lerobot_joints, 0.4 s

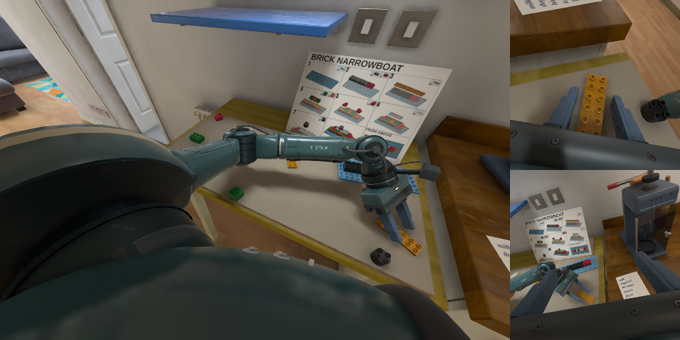R joints 48 75 18 139 -86 86 39, 346 -274 388, 87 33 -38, 34 -94 -5, 110. L joints 64 18 -71 83 -78 63 -54, 445 -96 35, -21 -73 -65, -96 28 0, 46. Torso joints 356. Base. Head 41 47. Camera 89 52 424, 51 45 -73, 66 -75 0
{"right_j1.pos": 48.1, "right_j2.pos": 75.0, "right_j3.pos": 17.8, "right_j4.pos": 138.6, "right_j5.pos": -86.5, "right_j6.pos": 86.4, "right_j7.pos": 38.8, "right_grip.pos": 100, "left_j1.pos": 64.1, "left_j2.pos": 17.9, "left_j3.pos": -71.4, "left_j4.pos": 83.3, "left_j5.pos": -77.8, "left_j6.pos": 63.1, "left_j7.pos": -53.8, "left_grip.pos": 42, "t1.pos": 356.2, "forward.pos": 0.0, "left.pos": 0.0, "turn_left.pos": 0.0, "pan.pos": 41.2, "tilt.pos": 46.9}

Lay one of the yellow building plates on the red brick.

{"right_j1.pos": 48.1, "right_j2.pos": 75.0, "right_j3.pos": 17.8, "right_j4.pos": 138.6, "right_j5.pos": -86.5, "right_j6.pos": 86.5, "right_j7.pos": 38.8, "right_grip.pos": 100, "left_j1.pos": 63.6, "left_j2.pos": 17.8, "left_j3.pos": -71.7, "left_j4.pos": 83.0, "left_j5.pos": -78.1, "left_j6.pos": 62.7, "left_j7.pos": -54.0, "left_grip.pos": 42, "t1.pos": 356.2, "forward.pos": -0.1, "left.pos": 0.1, "turn_left.pos": 0.0, "pan.pos": 41.0, "tilt.pos": 46.9}
